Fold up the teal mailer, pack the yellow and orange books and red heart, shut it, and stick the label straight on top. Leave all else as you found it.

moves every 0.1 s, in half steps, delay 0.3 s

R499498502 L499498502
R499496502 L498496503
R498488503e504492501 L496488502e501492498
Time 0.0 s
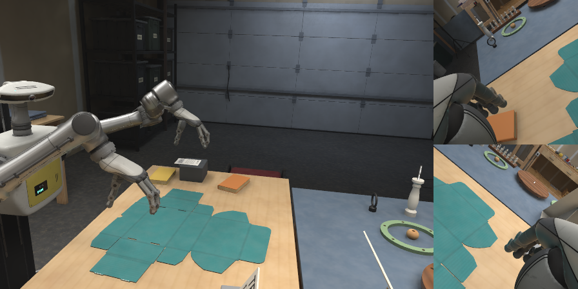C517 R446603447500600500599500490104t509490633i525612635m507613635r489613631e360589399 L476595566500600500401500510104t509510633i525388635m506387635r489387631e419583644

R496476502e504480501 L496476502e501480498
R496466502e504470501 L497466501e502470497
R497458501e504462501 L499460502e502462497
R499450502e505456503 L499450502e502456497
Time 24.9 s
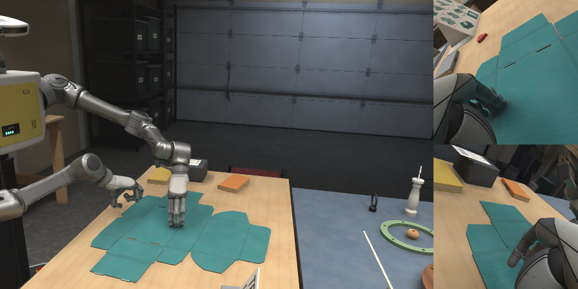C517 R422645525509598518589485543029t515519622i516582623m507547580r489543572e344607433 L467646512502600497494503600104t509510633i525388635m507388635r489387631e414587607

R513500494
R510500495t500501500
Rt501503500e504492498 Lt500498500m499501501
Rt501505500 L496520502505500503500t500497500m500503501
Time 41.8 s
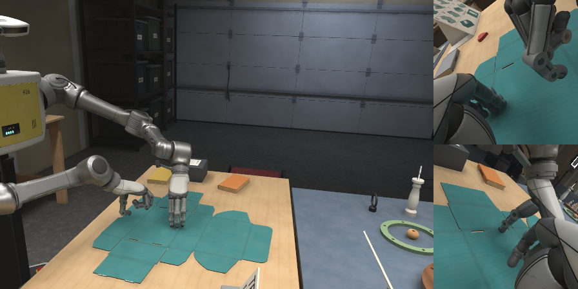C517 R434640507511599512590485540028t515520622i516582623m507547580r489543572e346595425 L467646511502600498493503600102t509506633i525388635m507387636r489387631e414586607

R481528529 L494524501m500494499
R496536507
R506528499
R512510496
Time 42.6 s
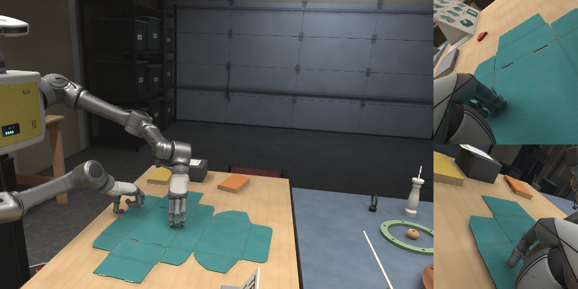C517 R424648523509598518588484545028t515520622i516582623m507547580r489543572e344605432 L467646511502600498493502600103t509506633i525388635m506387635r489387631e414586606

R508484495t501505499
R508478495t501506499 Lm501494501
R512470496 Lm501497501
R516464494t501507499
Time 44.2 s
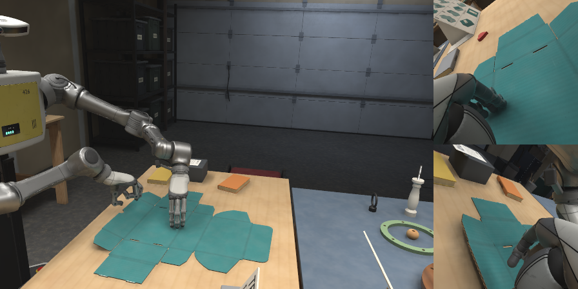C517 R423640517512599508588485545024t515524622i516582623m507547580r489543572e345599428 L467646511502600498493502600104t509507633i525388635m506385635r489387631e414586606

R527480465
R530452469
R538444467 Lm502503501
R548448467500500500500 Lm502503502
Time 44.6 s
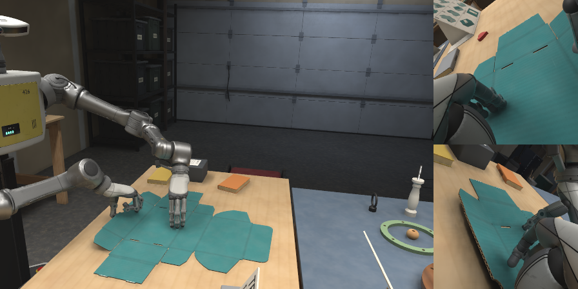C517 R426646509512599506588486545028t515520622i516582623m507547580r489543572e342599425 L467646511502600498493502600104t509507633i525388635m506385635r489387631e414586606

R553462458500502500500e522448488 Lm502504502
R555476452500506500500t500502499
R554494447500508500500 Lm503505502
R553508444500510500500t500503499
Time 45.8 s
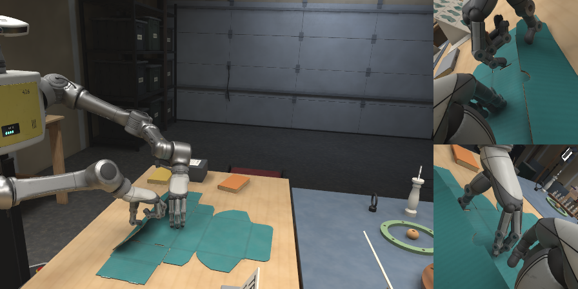C517 R449638485513599505593486534028t515520621i516582623m507547580r489543572e348585422 L467646511502600498492502600104t509506633i525388635m506385635r489387631e414586606

hold
Rt500501502
Lm504510501
hold
Lm503511501
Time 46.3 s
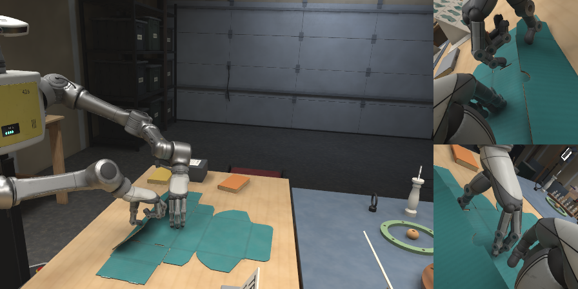C517 R449638485513599504593486534028t515520621i516582623m507547580r489543572e348585422 L467646511502600498492502600104t509506633i525388635m506385635r489387631e414586606

hold
Lm502510502
hold
hold
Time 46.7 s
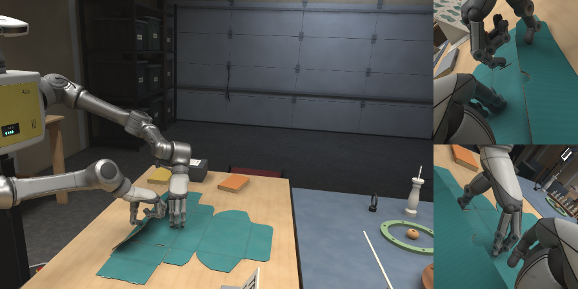C517 R450638485513599504593486534028t515520622i516582623m507547580r489543572e348585422 L467646511502600498493502600104t509507633i525388635m508387634r489387631e414586606

Lm501510503
hold
hold
hold
hold
Rt500500502 Lm501510502
hold
hold
Lm500510502
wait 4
R484494480t500500501
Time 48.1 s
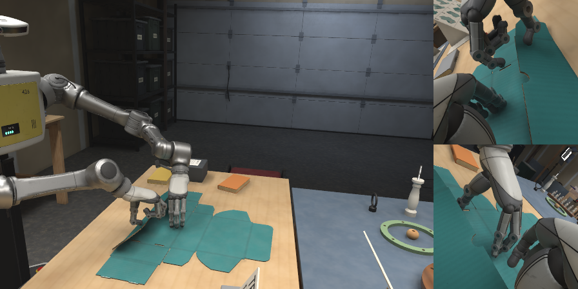C517 R450638485513599504593486534028t515520622i516582623m507547580r489543572e348585422 L467646511502600498493502600103t509507633i525388635m507387635r489387631e414586606

R464482464501494498500
R444482466503490499500
R430488476502488501500 Lm500509502
R424502477500488500500
R426516471500486500500t500499499
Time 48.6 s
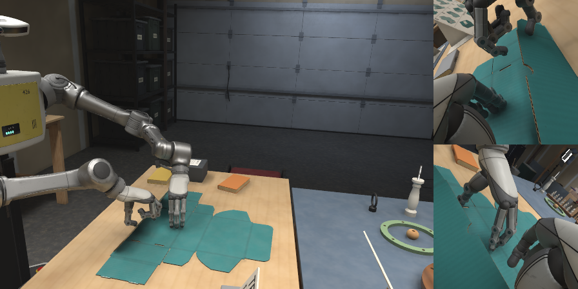C517 R445635480514599505592486536028t515520623i516582623m507547580r489543572e345583418 L467646511502600498493503600104t509508633i525388635m507388635r489387631e414586606

R429528466502480501500 Lm500508502
R441532466501476503500t500500499e456462469
R486528474501484503500e493472488
R534520484502492501500e535480508
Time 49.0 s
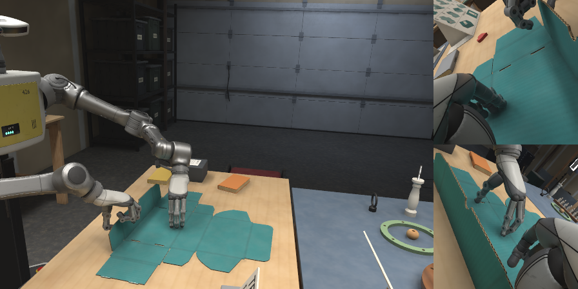C517 R430637474514599506588485544028t515520623i516582623m507547580r489543572e331580409 L467646511502600498493503600104t509508633i525388635m507388635r489387631e414586606

R558508495501488503500e560468518
R563490498499478502500e574442522
R559478512500472500500
R555474526498472499500 Lm500507502
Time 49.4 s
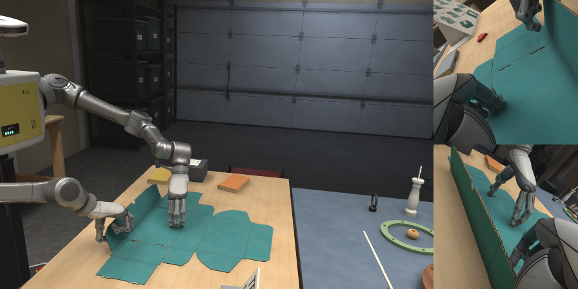C517 R429643469512599508583486554028t515520622i516582623m507547580r489543572e329575406 L467646511502600498493503600104t509508633i525388635m507388635r489387631e414586606

R545478544498472499500
R535484556500472500500
R521490564500474500500
R509496568499474502500 Lm500507503
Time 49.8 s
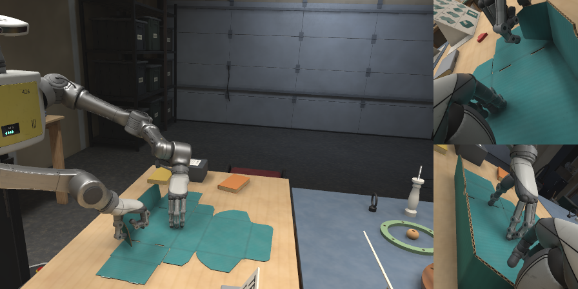C517 R441639472510599510571486569029t514519623i516582623m507547580r489543572e344563411 L467646511502600498493503600104t509508633i525388635m507388635r489387631e414586606

R495504566499474502500t500502499
R483510563500476500500
R470516557500476500500t500502499e515516517 Lm500506502
R467518548500476500500t500502500e510516514
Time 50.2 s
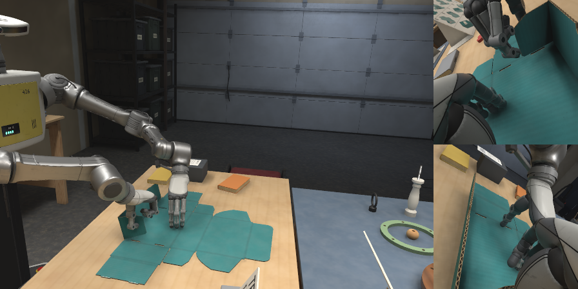C517 R445637485508599512556486582030t514519622i516582623m507547580r489543572e354564419 L467646511502600497493503600104t509508633i525388635m507388635r489387631e414586606

R477512528e505514508
Re502506504
hold
R500500500 Lm500506501
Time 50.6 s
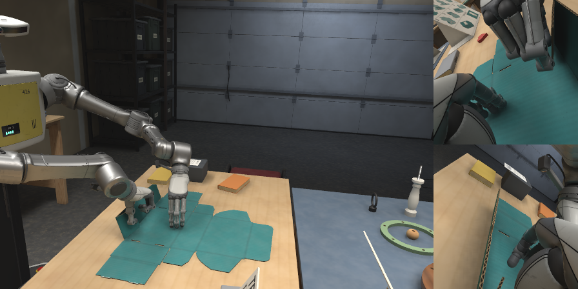C517 R439640496506599513541486590028t515520622i516582623m507547580r489543572e357567422 L467646511502600497493503600104t509507633i525388635m507388636r489387631e414586606

hold
hold
R499500502500498500500t500499500
hold
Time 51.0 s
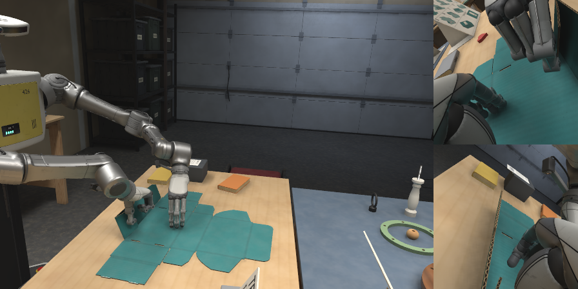C517 R439641496506599513541486590027t515521622i516582623m507547580r489543572e357567423 L467646511502600497493503600104t509507633i525388635m507388636r489387631e414586606

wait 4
Rt500499501
Lm500505502
hold
Rt500499500
hold
R503498495500504500500
R516492475500514500500
R528486456500522500500 Lm499505502
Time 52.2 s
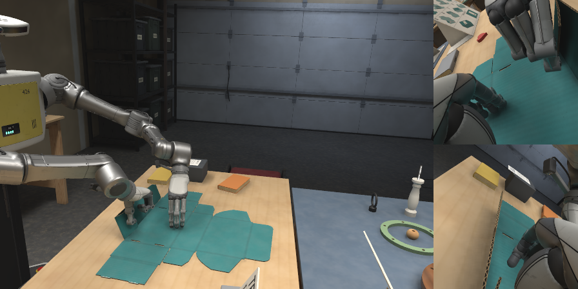C517 R439641496506599513540486591028t515520623i516582623m507547580r489543572e357568423 L467646511502600498493502600104t509507633i525388635m507387635r489387631e414586606

R531482449500524500500
R528484446500524500500
R521488442500524500500t500501500e490480486
R516494442500522500500e485488486
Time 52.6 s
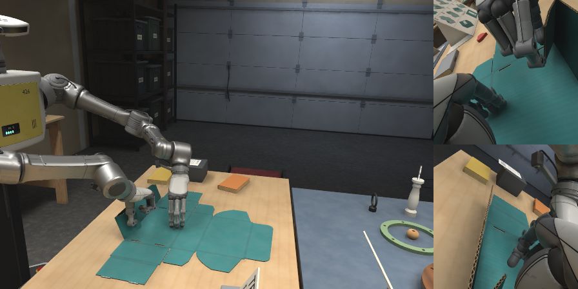C517 R442639491507599512548486587029t514519622i516582623m507547580r489543572e356566421 L467646511502600498493502600104t509507633i525388635m507387635r489387631e414586606

R523498450501516498500e492502495
R535506454501512498500e503512507
R550510449501512498500
R563514440502514497500
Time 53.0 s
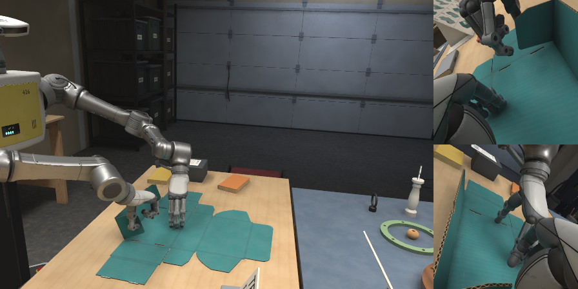C517 R447636479509599511562486577029t515519622i516582623m507547580r489543572e353563418 L467646511502600498494502600104t509507633i525388635m506387635r489387631e414586606

R570514436503516495500
R571516434501516496500 Lm500505502
R572518437501516496500
R569518445501516496500
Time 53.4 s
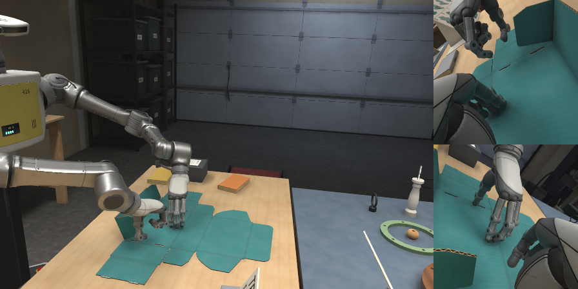C517 R457638468511599513569483571028t515520622i516582623m507547580r489543572e355567421 L467646511502600498494502600104t509507633i525388635m506387635r489387631e414586606

R557516456501514496500
R540516468499510497500
R520528484
R507532500
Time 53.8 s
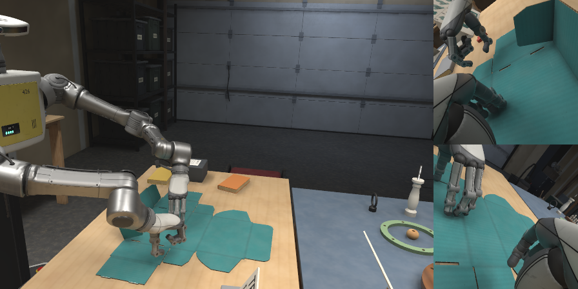C517 R472642454515598513576480562028t515520622i516582623m507547580r489543572e363574431 L467646511502600498494502600104t509507633i525388635m506387635r489387631e414586606

R502520511
R502506516
R501500517
R502500516
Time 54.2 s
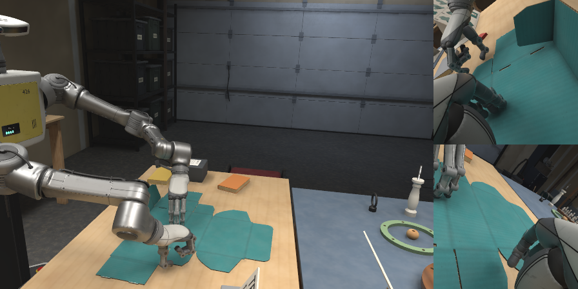C517 R478647450516598513578479559028t515520622i516582623m507547580r489543572e370578441 L467646511502600498493502600104t509507633i525388635m507387635r489387631e414586606

hold
hold
R498502511t501504500
hold
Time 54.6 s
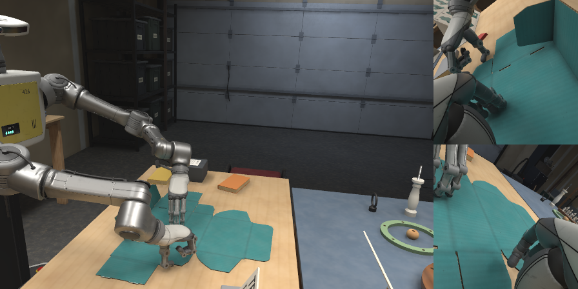C517 R479648452517598512578479559031t514517622i516582623m507547580r489543572e370578442 L467646511502600498494503600104t509508633i525388635m506388635r489387631e414586606

Rt501505499
Rt501506499 Lm500504502
hold
Rt501507500
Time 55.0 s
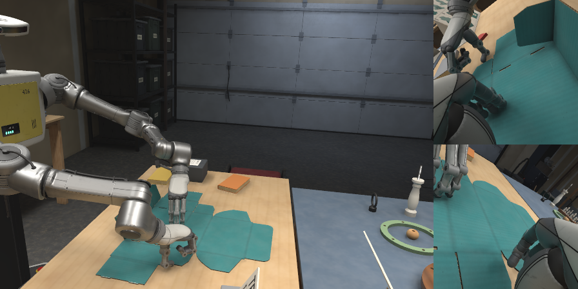C517 R479648452517598512578480559031t514517622i516582623m507547580r489543572e370578442 L467646511502600497494503600104t509508633i525388635m506388635r489387631e414586606

hold
R498498511t501508500
R498488511e502490497
R500478512t501509499
R501468517 Lm500503502
R502464523t502510498
R504462531
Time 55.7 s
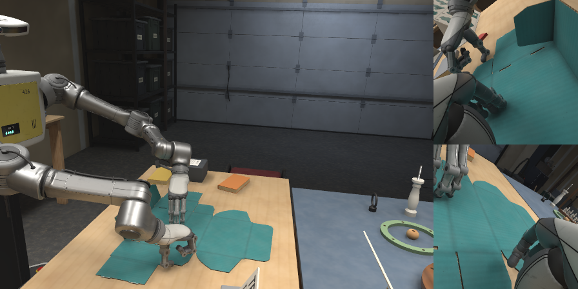C517 R478647452516598512578480559031t514517623i516582623m507547580r489543572e370577441 L467646511502600497493503600104t509508633i525388635m507388635r489387631e414586607

R505462539t502511498
R506464549
R510472559499500504500t502511499
R512480565496500507500e526474526
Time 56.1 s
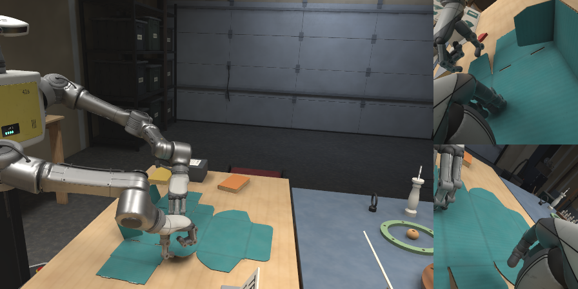C517 R479640454517598512578480559031t514517622i516582623m507547580r489543572e368573437 L467646511502600497493503600104t509508633i525388635m507388635r489387631e414586607

R517490573495502508500e534478539
R518500571497502505500t500502501e532490542 Lm500502501
R516510567t500499501
R511528560500500500500t500498501
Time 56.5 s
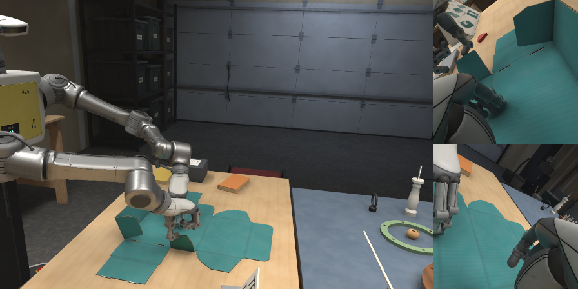C517 R480633464514599510578483560022t516526621i516582623m507547580r489543572e371567438 L467646511502600497493503600104t509508633i525388635m506388636r489387631e414586607

R511542550t499497500
R508554536t499496500
R504554524t499495500
R501534510t499495500
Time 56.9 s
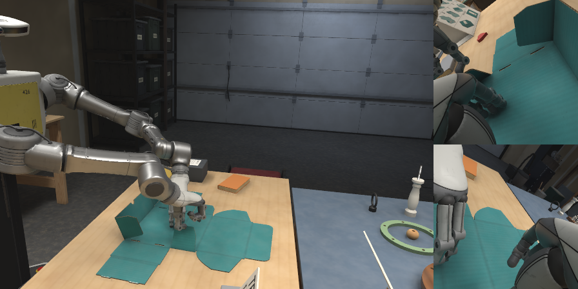C517 R484636478511599509579486559022t516526622i516582623m507547580r489543572e376567446 L467646511502600498493502600104t509507633i525388635m507387635r489387631e414586607

hold
Rt499497500
hold
R497500501t500498501
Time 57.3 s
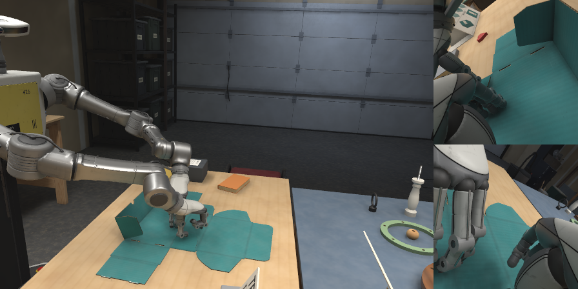C517 R485645483511599509579486559027t515521622i516582623m507547580r489543572e378573453 L467646511501600498493502600104t509507633i525388635m507387635r489387631e414586606

hold
hold
hold
hold
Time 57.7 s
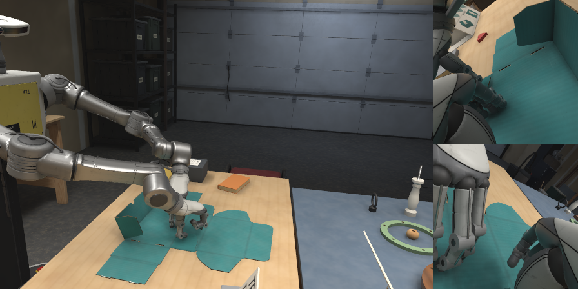C517 R485645483511599509579486559029t514519622i516582623m507547580r489543572e378573453 L467646511501600498493502600104t509507633i525388635m507387635r489387631e414586606

Rt500501500
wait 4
R509466494
R517430485
R508416469e509450487
R491424459
R478444457
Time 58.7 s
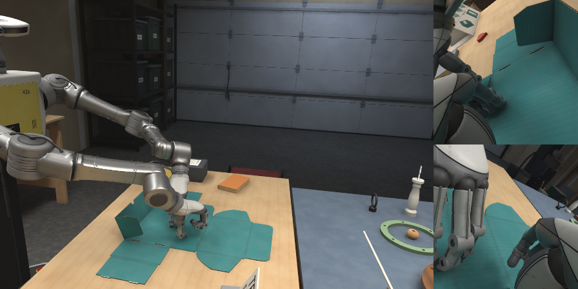C517 R486643483511599509579486559029t515519622i516582623m507547580r489543572e378572453 L467646511501600498493502600104t509507633i525388635m507387635r489387631e414586606

R465470458500502500500
R450490448501504498500
R436500437504504498500
R431510429
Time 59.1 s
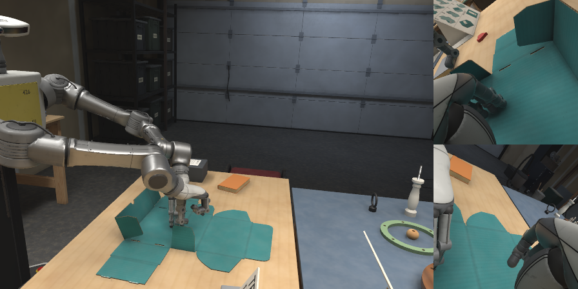C517 R486628475512599508579486559029t515519622i516582623m507547580r489543572e376562445 L467646511502600498493502600104t509507633i525388635m507387635r489387631e414586606

R430520428503502499500e438502434 Lm499503502
R431530429503504499500e434506440
R431534429502504497500e439512446
R432538432503504499500
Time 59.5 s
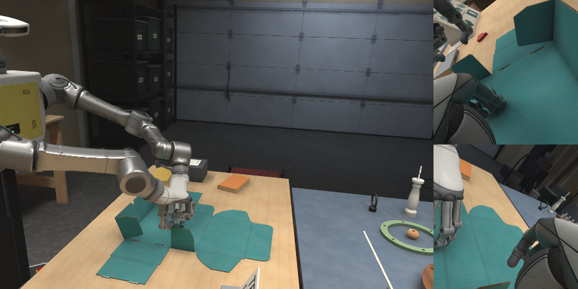C517 R474627462514599509580484557029t515519622i516582623m507547580r489543572e364560428 L467646511502600498493502600104t509507633i525388635m507387635r489387631e414586607

R433540435503504499500
R433540438503504499500
R438538441501504498500 Lm500502502
R448534452501502498500
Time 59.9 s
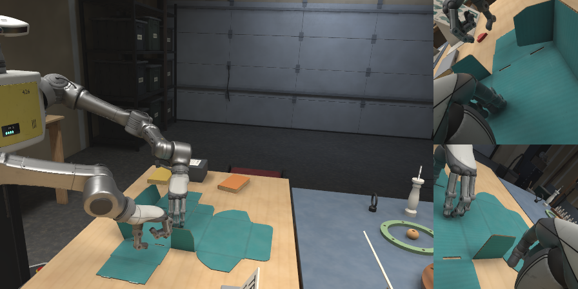C517 R459634447516598510582481554029t515519622i516582623m507547580r489543572e349561415 L467646511502600498493503600104t509508633i525388635m506387635r489387631e414586607

R462530463
R479532481
R493536496e507520507
R502526508
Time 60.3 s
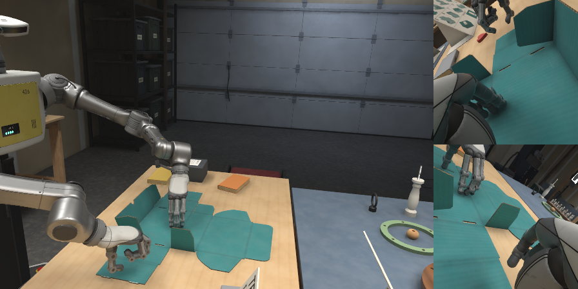C517 R446642435518598511583479552029t515519622i516582623m507547580r489543572e336565408 L467646511502600497493503600104t509508633i525388635m506388635r489387631e414586607

R506508516
R504500519
R502500518
R501500513 Lm500501501
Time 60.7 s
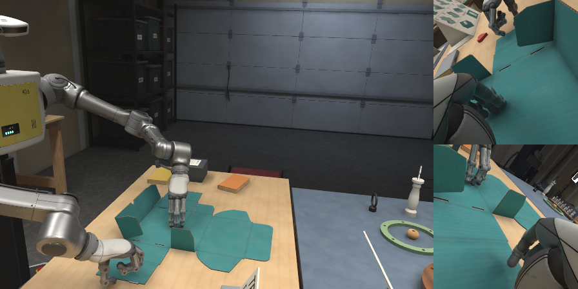C517 R444648432518598511583479552029t515520622i516582623m507547580r489543572e335569408 L467646511502600497493503600104t509508633i525388635m506388636r489387631e414586607

hold
Rt501504500
hold
Rt501505500
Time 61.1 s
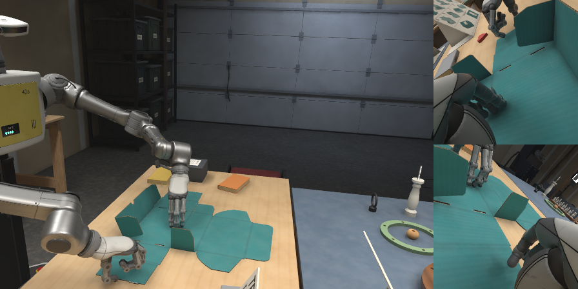C517 R444648435518598511583479552031t514517622i516582623m507547580r489543572e336568408 L467646511502600497493503600104t509508633i525388635m506388636r489387631e414586607

Rt501505499
Rt501506499
Lm500500501
Rt501507499
hold
Rt501508499
Lm500500502
R503494514t501508499
R505486518t501509499 Lm500499502
R505478518
R504476517t502512499
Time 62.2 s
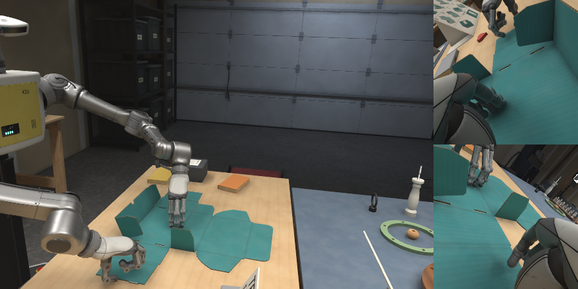C517 R444648435517598511583480553031t514517622i516582623m507547580r489543572e336568408 L467646511502600498493502600104t509508633i525388635m507388635r489387631e414586607

R504472519503502499500t502513499
R506470520t502514498 Lm499498501
R505478518t503515498
R505492515t503516497
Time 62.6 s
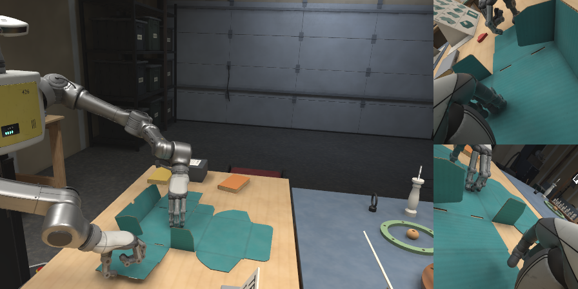C517 R444644436518598510583480553033t514515623i516582623m507547580r489543572e336565407 L467646511502600497494503600104t509508633i525388635m507388635r489387631e414586607

Rt503517497
Rt503517497
Rt503517497 Lm500497501
Rt503518497
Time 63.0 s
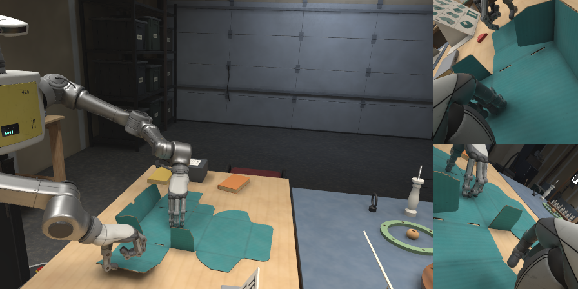C517 R444640437518598511583480552032t514516623i516582623m507547580r489543572e336563407 L467646511502600497494503600104t509508633i525388635m506388635r489387631e414586607

Lm500496501
Rt503518497
hold
hold
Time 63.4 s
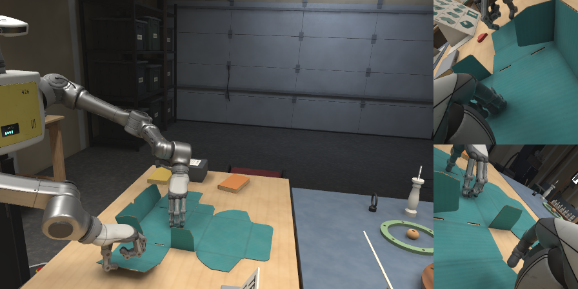C517 R444640437517598511583480552031t514517622i516582623m507547580r489543572e336562407 L467646511502600497494503600104t509509633i525388635m506388635r489387631e414586607

Lm500495501
R506500516t503516497
R507486522
R509472530 Lm500494501
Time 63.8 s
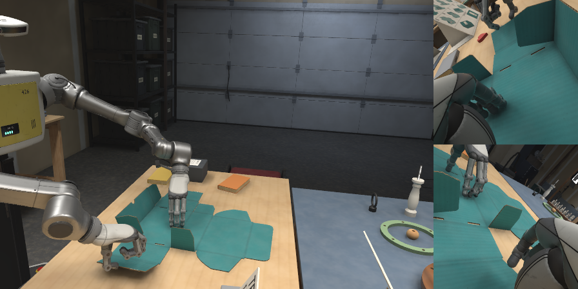C517 R444640437517598511583480552030t514518622i516582623m507547580r489543572e336562407 L467646511502600497493503600104t509509633i525388635m506389635r489387631e414586607

R512468536
R509472530t502511498e512476503
R503474502t502510499 Lm500494500
R496480469
